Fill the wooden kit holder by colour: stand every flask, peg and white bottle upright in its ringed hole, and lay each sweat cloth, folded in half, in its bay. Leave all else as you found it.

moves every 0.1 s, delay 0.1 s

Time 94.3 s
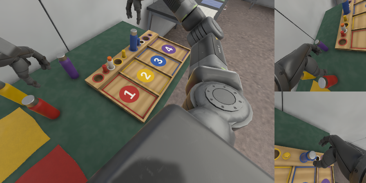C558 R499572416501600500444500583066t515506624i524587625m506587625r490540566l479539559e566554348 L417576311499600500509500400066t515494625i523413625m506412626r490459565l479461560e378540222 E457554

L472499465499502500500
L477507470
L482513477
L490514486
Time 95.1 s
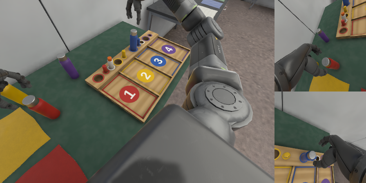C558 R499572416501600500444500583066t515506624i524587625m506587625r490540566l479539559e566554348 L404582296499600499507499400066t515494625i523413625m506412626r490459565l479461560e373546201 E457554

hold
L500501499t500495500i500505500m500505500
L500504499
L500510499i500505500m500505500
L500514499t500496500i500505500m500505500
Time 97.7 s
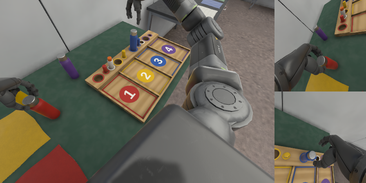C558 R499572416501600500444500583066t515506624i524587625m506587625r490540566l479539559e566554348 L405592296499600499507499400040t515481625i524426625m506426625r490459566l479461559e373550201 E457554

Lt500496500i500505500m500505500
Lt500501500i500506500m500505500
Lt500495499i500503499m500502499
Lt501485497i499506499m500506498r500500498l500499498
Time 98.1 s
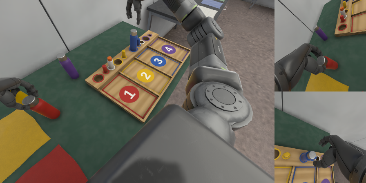C558 R499572416501600500444500583066t515506624i524587625m506587625r490540566l479539559e566554348 L405592296499600499507499400035t515481625i524431626m506431626r490459566l479461559e373550201 E457554

Lt502474493i499509497m500508496r500500497l500500497
Lt502472492i498512497m500511496
Li498514496m499513496r500500497l501500497
Lr500500497
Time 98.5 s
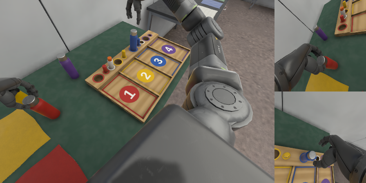C558 R499572416501600500444500583066t515506624i524587625m506587625r490540566l479539559e566554348 L405593296499600499507499400032t515477624i524430625m507430625r490459563l479461557e373550201 E457554

Ll501499498
Lr500500497l500500498
L500497499
L500493499r500499497l500500498
L500485499
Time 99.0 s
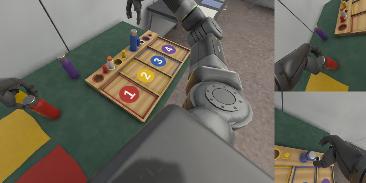C558 R499572416501600500444500583066t515506624i524587625m506587625r490540566l479539559e566554348 L405592296499600499507499400032t515477624i523431625m506431625r490459559l479461554e373550201 E457554

L500476499
L501468500r499499498l500499499
L503464502
L508464507
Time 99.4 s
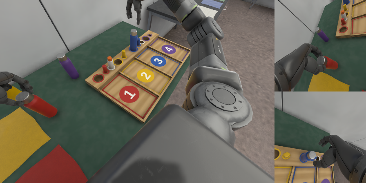C558 R499572416501600500444500583066t515506624i524587625m506587625r490540566l479539559e566554348 L405584297499600499507499400032t515477624i523431625m506431625r490458557l479460552e374547201 E457554

L514470514e504481522
L519479521r500499499l500499499
L523488525
L525495527
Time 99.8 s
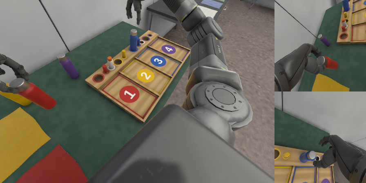C558 R499572416501600501444500583066t515506624i524587625m506587625r490540566l479539559e566554348 L410572303499600499507499400032t515477624i523431625m506431625r490458556l478459551e375540210 E457554

L525497527
L524498526
L524498526
L524499526e515493532
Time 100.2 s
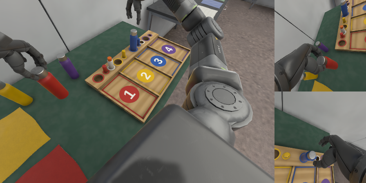C558 R499572416501600500444500583066t515506624i524587625m506587625r490540566l479539559e566554347 L421571314499600499507499400032t515477624i523431625m506431625r490457555l478458551e380538225 E457554

L525499527
L525498527
L524498527
L524498527
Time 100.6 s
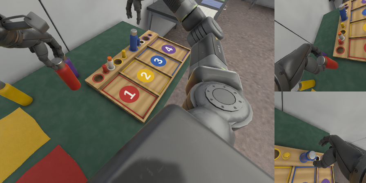C558 R499572416501600500444500583066t515506624i524587625m506587625r490540566l479539559e566554347 L431572326499600499507499400032t515477624i523431625m506431625r490457555l478458551e387535238 E457554

L524498526
L525498526
L525499526500500500500e527496528
L522502523e525497524
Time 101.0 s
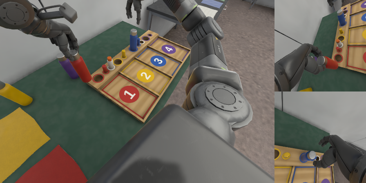C558 R499572416501600500444500583066t515506624i524587625m506587625r490540566l479539559e566554347 L442572338499600499507499400032t515477624i523431625m506431625r490457555l478458551e396535251 E457554

L518506519
L511510512
L505509504
L501505500
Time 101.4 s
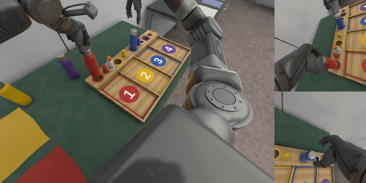C558 R499572415501600500444500583066t515506624i524587625m506587625r490540566l479539559e566554347 L449575346499600498507498400032t515477624i523431625m506431625r490457555l478458551e404535258 E457554

R500498498 L500501498
hold
hold
hold
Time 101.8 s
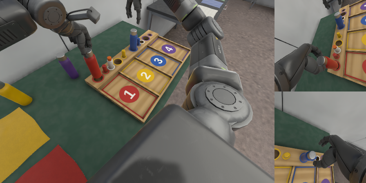C558 R499572415501600501444500583066t515506624i524587625m506587625r490540566l479539559e566554347 L450576347499600499507499400032t515477624i523431625m506431625r490457555l478458551e405536259 E457554

L500501499
L501504499501500501500
L501507498501500502500
L501508498
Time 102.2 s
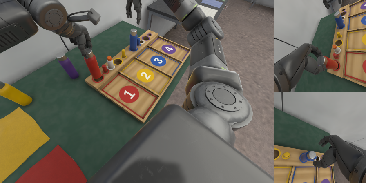C558 R499572416501600500444500583066t515506624i524587625m506587625r490540566l479539559e566554347 L450578347499600499507499400032t515477624i523431625m506431625r490457555l478458551e405537259 E457554

L500508498500500501500
L500506499
L500504499
L500503498
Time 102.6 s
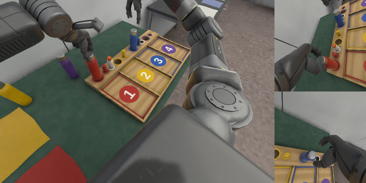C558 R499572416501600500444500583066t515506624i524587625m506587625r490540566l479539559e566554347 L450582347497600499507500400032t515477624i523431625m506431625r490457555l478458551e405539259 E457554

L500503498
L500503498
L500503498
L500501499
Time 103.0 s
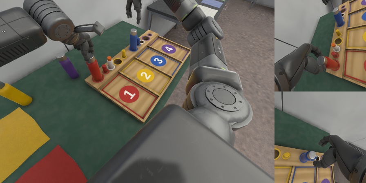C558 R499572416501600500444500583066t515506624i524587625m506587625r490540566l479539559e566554347 L450584347497600499507499400032t515477624i523431625m506431625r490457555l478458551e404540259 E457554

L500499499
hold
hold
hold
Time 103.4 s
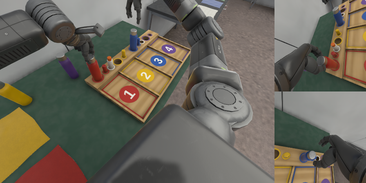C558 R499572416501600500444500583066t515506624i524587625m506587625r490540566l479539559e566554347 L450585347497600499507500400032t515477624i523431625m506431625r490457555l478458551e404540259 E457554

L500499498
L500501498
L500504498
L500505499
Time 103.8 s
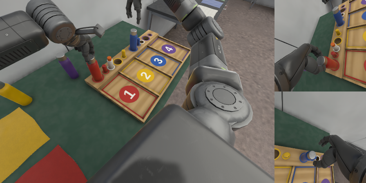C558 R499572416501600500444500583066t515506624i524587625m506587625r490540566l479539559e566554347 L450586347497600499507500400032t515477624i523431625m506431625r490457555l478458551e404541259 E457554

L500505499
L500505498
L500504498
L499503498
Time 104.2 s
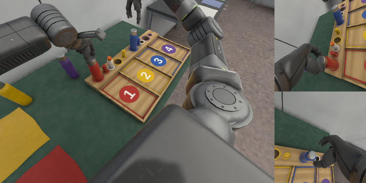C558 R499572416501600500444500583066t515506624i524587625m506587625r490540566l479539559e566554347 L450589347497600499507499400032t515477624i523431625m506431625r490457555l478458551e404542259 E457554

hold
hold
hold
L500500499t501480495i499511497m500510496
Lt500493499i500504499m500503499e502497501
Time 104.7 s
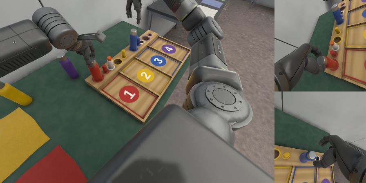C558 R499572416501600500444500583066t515506624i524587625m506587625r490540566l479539559e566554347 L450590347497600499507500400032t515477624i523431625m506431625r490457555l478458551e404543259 E457554

Lt500501500i500499500m500499500
Lt500501500i500498500m500498500
Lt500501500i500498500m500498500
Lt500502500i500497500m500498500
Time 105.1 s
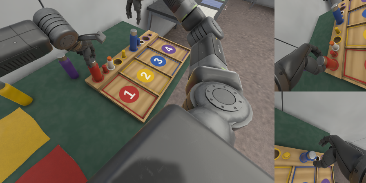C558 R499572416501600500444500583066t515506624i524587625m506587625r490540566l479539559e566554347 L450590347497600499507500400036t515480625i524429625m506429625r490457555l478458551e404542259 E457554

Lt500505500i500495500m500494500r500501502l500501501
Lt500511499i500490500m500489500
Lt500508500r500501505l500501504
Lt500504500m501494500r500501504l501501504
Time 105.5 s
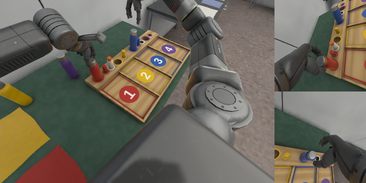C558 R499572416501600500444500583066t515506624i524587625m506587625r490540566l479539559e566554347 L450590347497600499507500400051t514487624i524421625m506421625r490458557l478459551e404543259 E457554

Lr500501507l501501506
hold
Lr500501505l500501504
Lr500500502l500500502
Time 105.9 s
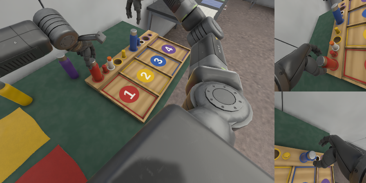C558 R499572416501600500444500583066t515506624i524587625m506587625r490540566l479539559e566554347 L450590347497600499507500400056t514489624i524418625m506417625r490459564l479461558e404543259 E457554

hold
hold
R497498496 L500493498
R493498493501499500500 L500486498
R485499487500497500500 L500475498
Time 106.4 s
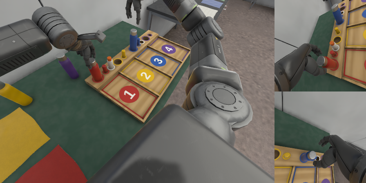C558 R498572415501600501444500583066t515506624i524587625m506587625r490540566l479539559e566554347 L450589347497600499507500400056t514489624i524418625m507417625r490459566l478461559e404542259 E457554

R479499482500496500500 L499466496
R474499478500496500500 L493462488
R472498476500495500500 L486464478500501500500
R469498474500494500500 L478476467500502500500e476486473
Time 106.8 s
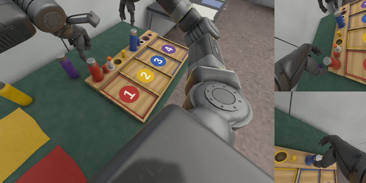C558 R489572408501600501439500579066t515506624i524587625m506587625r490540566l479539559e563555348 L448575344497600500507500400056t514489624i524418625m507417625r490459566l478461559e403536257 E457554

R469498474500494500500e489499503 L474490460500502500500
R469499474500494500500 L472499457500502499500
R470498475500495500500 L472501457500502499500
R470500475500495500500 L472502457499503500500
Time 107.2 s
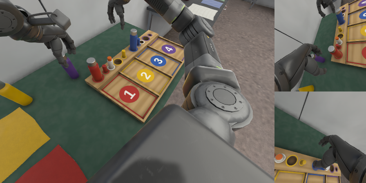C558 R476572398501600501433500574066t515506624i524587625m506587625r490540566l479539559e558555350 L437571328498600500504500400056t514489624i524418625m507417625r490459566l478461559e391533244 E457554

R471499476500495500500 L472502457499503500500
R470499475500494500500 L472503457
R469499475500494501500 L472502457500502500500e481506452
R469499474500494501500 L472502457499503500500
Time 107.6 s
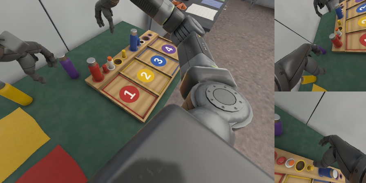C558 R463572388501600501427500568066t515506624i524587625m506587625r490540566l479539559e551556351 L425573311497600500501500400056t514489624i524418625m507417625r490459566l478461559e380537226 E457554

R470499475499495500500 L472502457499503499500
R470499475500495500500 L472503457499502499500
R470499476500495500500 L472502458500502500500
R470498475500494500500e476497500 L472502457500502500500
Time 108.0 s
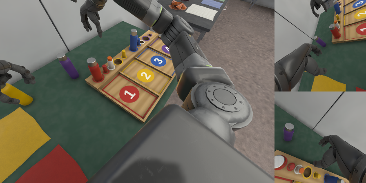C558 R450573379501600501422500562066t515506624i524587625m506587625r490540566l479539559e541556353 L413574294498600500497500400056t514489624i524418625m507417625r490459566l478461559e375541205 E457554

R470499475500494500500e476496499 L472502457500502500500
R471498475500495501500 L472502458499503500500
R471499475500495501500 L472501458499503500500
R470499476500494500500 L472502457
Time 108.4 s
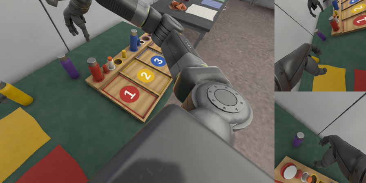C558 R437573369500600501417500556066t515506624i524587625m506587625r490540566l479539559e531555353 L400575276498600500493500400056t514489624i524418625m507417625r490459566l478461559e375545183 E457554

R470499476500494500500 L473502458500502500500
R471499476500495500500 L473502458500503500500
R471500476500495501500 L472501458
R471499476500494501500 L473501459499502499500
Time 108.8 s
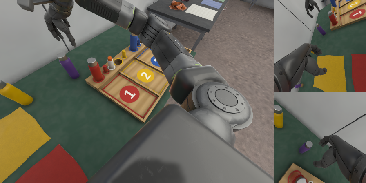C558 R424573359501600500413500549066t515506624i524587625m506587625r490540566l479539559e519555351 L388577258498600501490500401056t514489624i524418625m507417625r490459566l478461559e381549162 E457554

R472499476500494500500 L473502459499503499500
R472499476500495500500e473494490 L473502459
R471500476500495501500 L473502458500502500500
R471499476500495501500 L473502458500502500500
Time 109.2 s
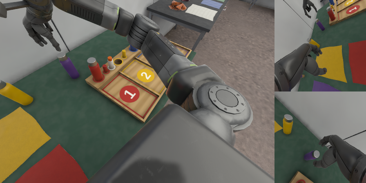C558 R411573349501600500409501542066t515506624i524587625m506587625r490540566l479539559e507554347 L376578241500600500487500401056t514489624i524418625m507417625r490459566l478461559e390549147 E457554

R471499476500494501500 L473501459499503501500
R471499477500494501500 L473501459
R471499477500495500500 L474502459499502500500e511503487
R472499476500495500500 L477502462500502499500
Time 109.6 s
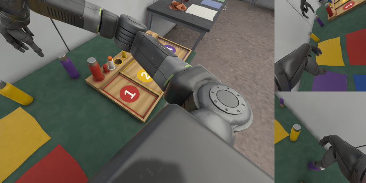C558 R398573339500600500406500534066t515506624i524587625m506587625r490540566l479539559e496552341 L364579224499600500484500401056t514489624i524418625m507417625r490459566l478461559e398549139 E457554

R471499476500495501500 L480500468500502500500
R472499477500494501500 L486500478
R472499477500494501500e474490476 L492499487
R471500476500495501500e476485475 L497499494499501500500
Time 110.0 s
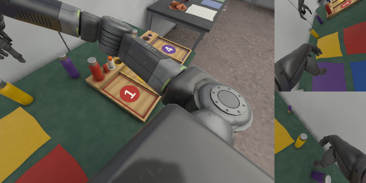C558 R385573330501600500403501526066t515506624i524587625m506587625r490540566l479539559e484550333 L356580212500600500481500402056t514489624i524418625m507417625r490459566l478461559e401550136 E457554

R471502475500495501500e477482473
R473507476500496500500e477486470
R475510478500497501500e478489470
R479514481e482494473
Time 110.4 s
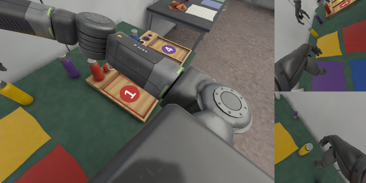C558 R372576319501600500402501519066t515506624i524587625m506587625r490540566l479539559e474544322 L355580211500600500481500402056t514489624i524418625m507417625r490459566l478461559e401550136 E457554

R484514485e484498476
R489511489e489501481
R494507494
R498503498
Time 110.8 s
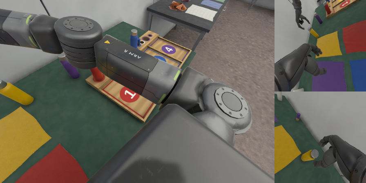C558 R365581314500600500402500519066t515506624i524587625m506587625r490540566l479539559e468543312 L355580211500600500481500402056t514489624i524418625m507417625r490459566l478461559e401550137 E457554

hold
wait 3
L502499500
R503499501 L503499501
R504499501
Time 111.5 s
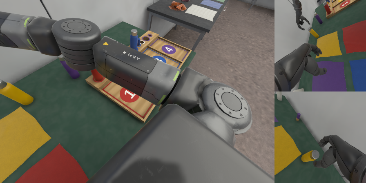C558 R365582314500600500402500519066t515506624i524587625m506587625r490540566l479539559e467543311 L355580211500600500481500402056t514489624i524418625m507417625r490459566l478461559e401550137 E457554

hold
hold
L501498500
Rt500501500i500499500m500499500
R502500500t500505500i500495500m500495500
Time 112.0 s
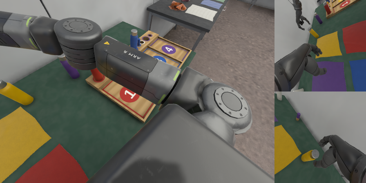C558 R365582314500600500402500519066t515506624i524587625m506587625r490540566l479539559e468544312 L356580212500600500481500402056t514489624i524418625m507417625r490459566l478461559e401550137 E457554

R502503500
R502508501t500505500i500495500m500495500
R501513500t500504500i500496500m500496500
R501516500t500504500r500500499
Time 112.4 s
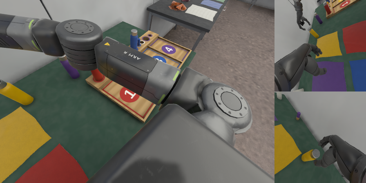C558 R365585314500600500402500519056t515511624i524582625m506582625r490540566l479539559e468545312 L356580212500600500481500402056t514489624i524418625m507417625r490459566l478461559e401550137 E457554

R502517500t500499500i500499500m500499500r500501500
R502513501t500503500i500498500m500498500
R502508500t500501500i500499500m500499500
R501503500
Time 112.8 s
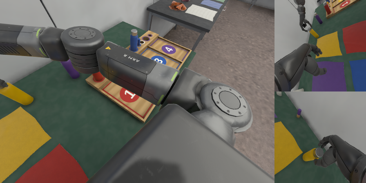C558 R365592314500600500402500519050t515514624i524579625m506579626r490541566l479539559e468549313 L356580212500600500481500402056t514489624i524418625m507417625r490459566l478461559e401550137 E457554

hold
hold
hold
Rt500504500i500496500m500496500
Rt500505500i500495500m500495500
